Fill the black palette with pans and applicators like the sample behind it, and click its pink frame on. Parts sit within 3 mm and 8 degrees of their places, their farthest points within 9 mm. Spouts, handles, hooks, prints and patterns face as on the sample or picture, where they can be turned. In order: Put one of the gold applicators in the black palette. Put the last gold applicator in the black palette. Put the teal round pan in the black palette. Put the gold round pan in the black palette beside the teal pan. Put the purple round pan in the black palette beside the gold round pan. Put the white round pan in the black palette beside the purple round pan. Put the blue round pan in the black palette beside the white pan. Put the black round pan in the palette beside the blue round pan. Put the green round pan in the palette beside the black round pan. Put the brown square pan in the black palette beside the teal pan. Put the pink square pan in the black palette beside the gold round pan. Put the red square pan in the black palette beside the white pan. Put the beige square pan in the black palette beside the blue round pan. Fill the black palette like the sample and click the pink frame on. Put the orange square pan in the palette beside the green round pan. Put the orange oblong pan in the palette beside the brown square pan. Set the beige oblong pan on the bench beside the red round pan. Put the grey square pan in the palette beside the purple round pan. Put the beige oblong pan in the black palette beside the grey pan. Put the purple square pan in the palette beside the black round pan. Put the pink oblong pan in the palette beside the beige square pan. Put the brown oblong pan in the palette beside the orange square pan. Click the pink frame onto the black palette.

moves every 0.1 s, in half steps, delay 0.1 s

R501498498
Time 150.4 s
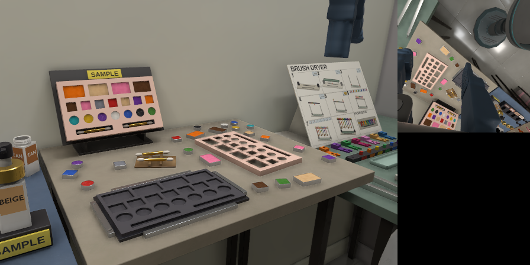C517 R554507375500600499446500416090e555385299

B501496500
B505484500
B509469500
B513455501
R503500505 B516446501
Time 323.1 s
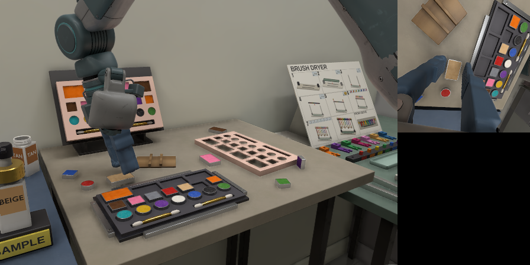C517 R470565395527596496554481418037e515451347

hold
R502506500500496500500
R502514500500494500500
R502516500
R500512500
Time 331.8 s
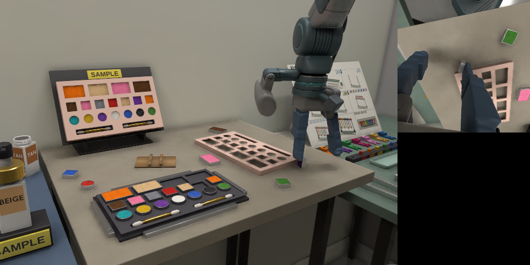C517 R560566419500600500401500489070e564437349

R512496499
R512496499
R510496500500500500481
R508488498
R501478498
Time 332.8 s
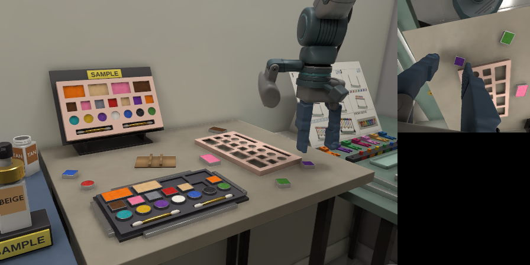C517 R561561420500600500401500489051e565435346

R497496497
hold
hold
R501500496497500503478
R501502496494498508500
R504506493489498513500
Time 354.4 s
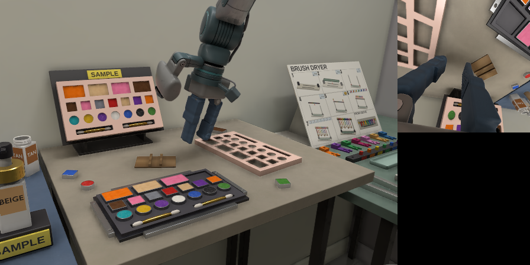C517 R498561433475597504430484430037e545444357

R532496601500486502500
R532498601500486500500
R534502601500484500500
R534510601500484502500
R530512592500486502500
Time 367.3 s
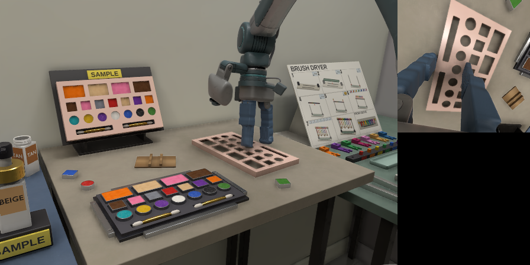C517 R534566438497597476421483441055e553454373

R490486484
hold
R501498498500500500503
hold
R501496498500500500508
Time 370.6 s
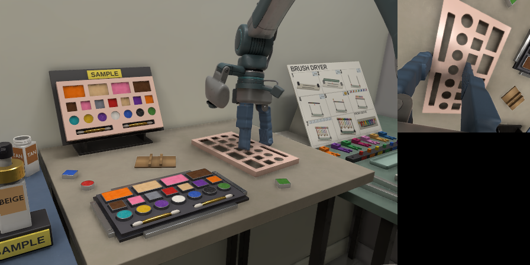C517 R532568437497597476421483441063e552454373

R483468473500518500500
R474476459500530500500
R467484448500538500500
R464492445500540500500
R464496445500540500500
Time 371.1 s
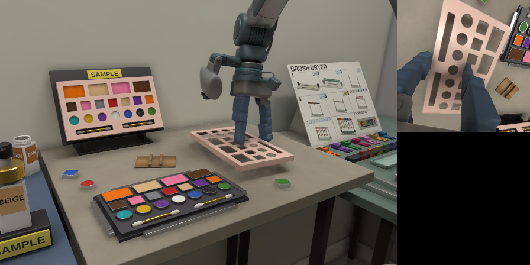C517 R527562430493597478411484458063e552448366

R464498445499540502500
R464496445499542502500
R464496445500542500500
R465496447500540500500
R464496445500540500500
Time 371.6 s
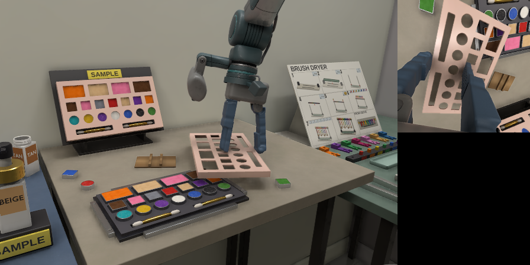C517 R518562417485597482402484493063e551442355

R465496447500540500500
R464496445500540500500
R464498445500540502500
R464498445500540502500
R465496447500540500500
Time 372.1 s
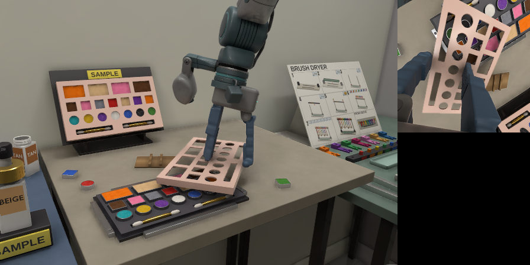C517 R509562403480597488405484528063e550436344

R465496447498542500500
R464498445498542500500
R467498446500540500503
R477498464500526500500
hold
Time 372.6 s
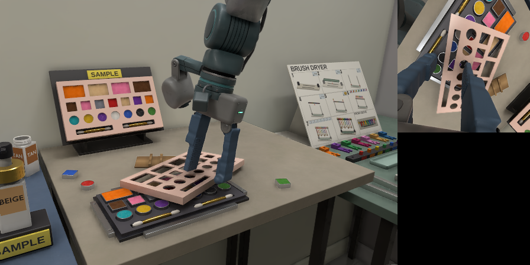C517 R500562390477597496422484560055e550432333

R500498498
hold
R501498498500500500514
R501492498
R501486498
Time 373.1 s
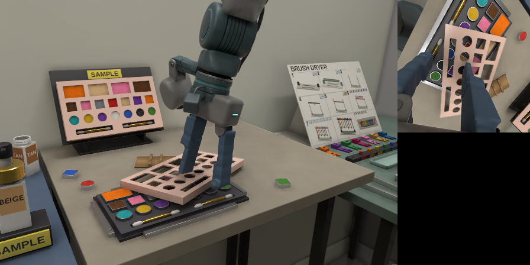C517 R498562388477597497424484563070e550432332

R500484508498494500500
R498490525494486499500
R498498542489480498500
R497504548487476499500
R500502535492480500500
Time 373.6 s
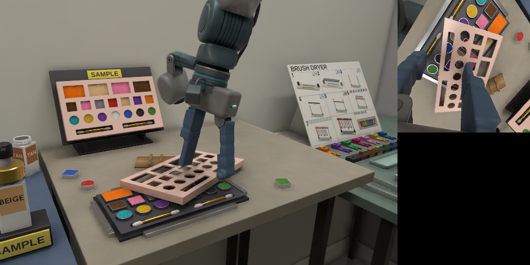C517 R498560393478597492420487558072e548434337

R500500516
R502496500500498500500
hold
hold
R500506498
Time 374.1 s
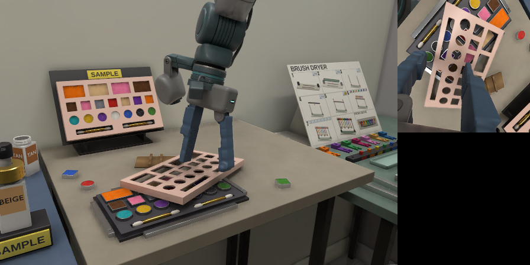C517 R498560398479597485415489551072e546436343

R500514498
R501518496
R501516496
R501510496
R501506498
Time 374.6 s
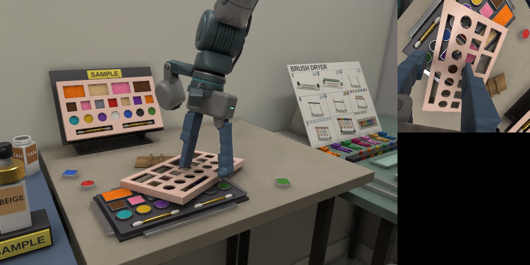C517 R498564398479597486415489551072e545437344

hold
hold
R500498498500502500486
hold
hold
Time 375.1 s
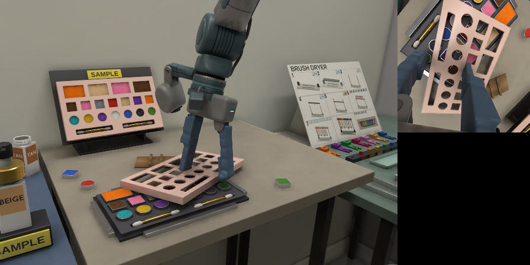C517 R498565398479597486415489551072e545438345

hold
hold
R501498498500500500492
hold
hold
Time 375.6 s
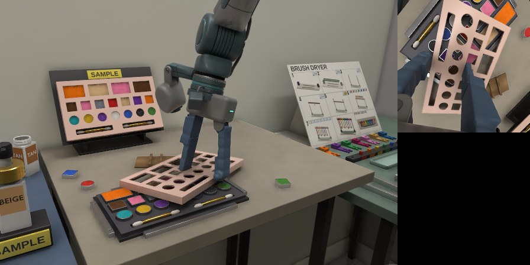C517 R498565398479597486415489552063e545438345

hold
hold
hold
R501500496
hold
hold
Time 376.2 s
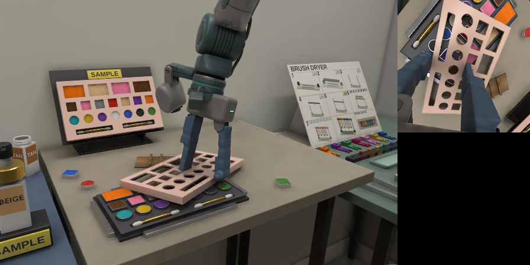C517 R498565398479597486415489552063e545438345

hold
R501490496
R501482496
R498480490502504500500
R493486479502512501500
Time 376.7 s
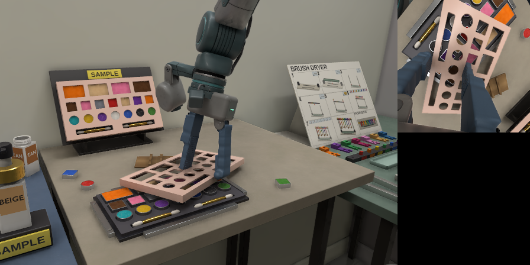C517 R498564398479597486415490552063e546437344

R486492460504524501500
R483494444506534501500
R478496435508540500500
R478498435507540503500
R483500444504534501500
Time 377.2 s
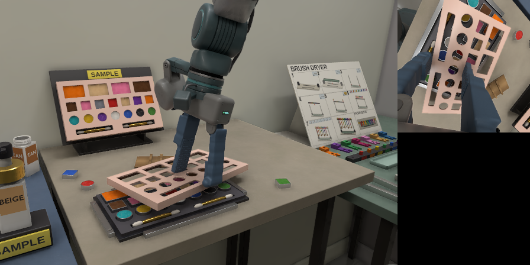C517 R494562388477597495429486569063e548433334

R487500456504526501500
R491500471502518500500
R495502481502510500500
R498502490500504500500
hold
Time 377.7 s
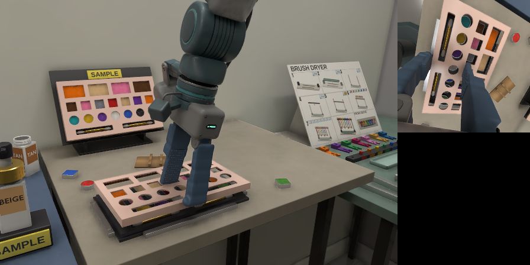C517 R491563378476597504445484582063e549431326

hold
hold
hold
R501500498
R500502498502500500500
R500506498
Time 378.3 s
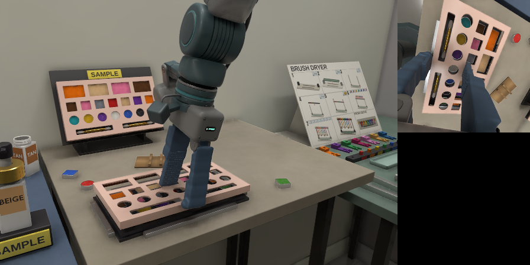C517 R491563377476597504446483582063e549431326

R500508498
R501510498
R501510498
R501508498
R501506498
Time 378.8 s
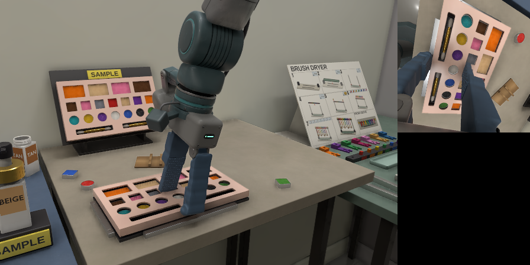C517 R490566377476597505446483582063e547431327

hold
hold
R501506498
R501510498
R501514498
R501516498
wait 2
R501520498
R501524498
R501526498
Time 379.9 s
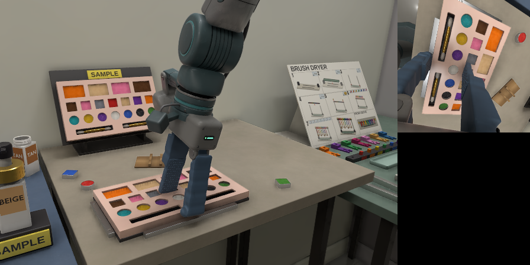C517 R490567377476597504446483582063e547432328

R501526498
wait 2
R501520498
R501512498
R501506498
R501498498
R501496498
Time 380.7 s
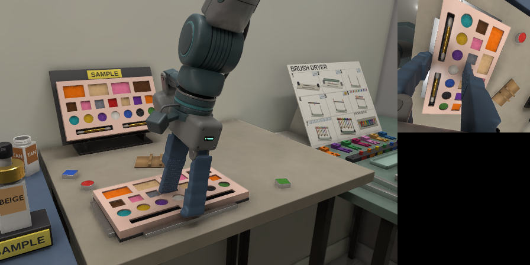C517 R490567377476597504446483582063e547432328

R501492498
hold
hold
hold
R501498498
R501500498
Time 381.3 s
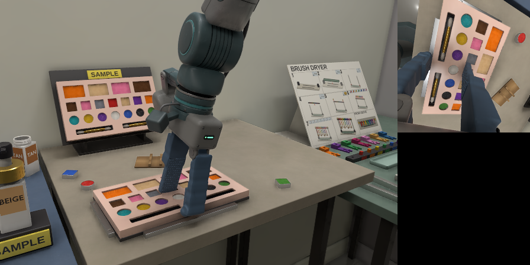C517 R490566377476597504446483582063e547431327

hold
R501498498500500500510
R501498498500500498509
hold
hold
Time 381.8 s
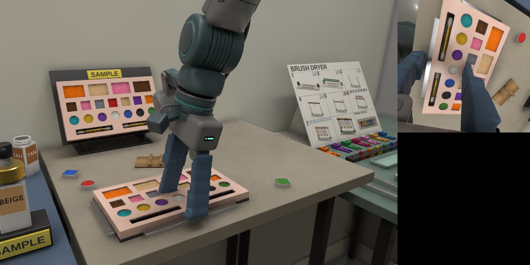C517 R491566377476597505446483582073e547431327

R501496498500500500513
R501488498
R501474498
R501452498
R503432495
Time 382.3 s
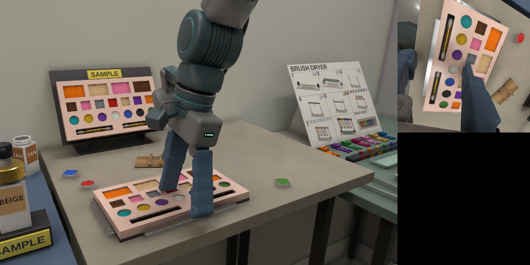C517 R491564377477597504446483582086e548431326

R506412490
R510402483
R513404478
R513416478
R510438483
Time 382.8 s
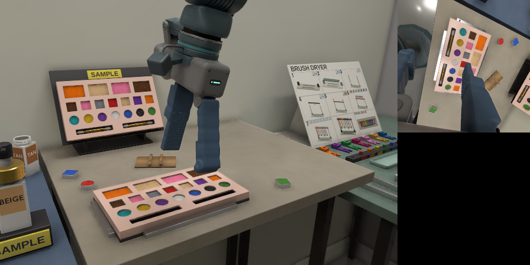C517 R492543375477597505446483582086e560427312

R507458488
R504480493
hold
hold
hold
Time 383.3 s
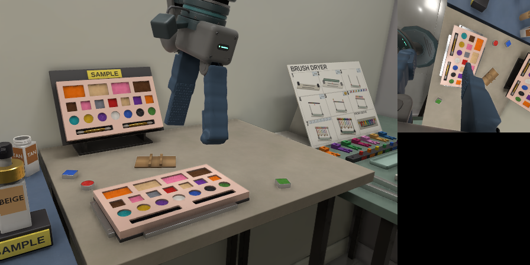C517 R494534372477597505446483582086e566427306

hold
hold
R502498500
hold
hold
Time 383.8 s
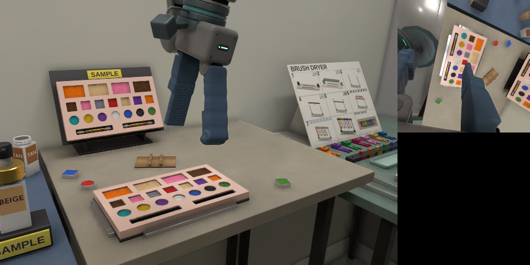C517 R494534372477597505446483582086e565427306

hold
hold
hold
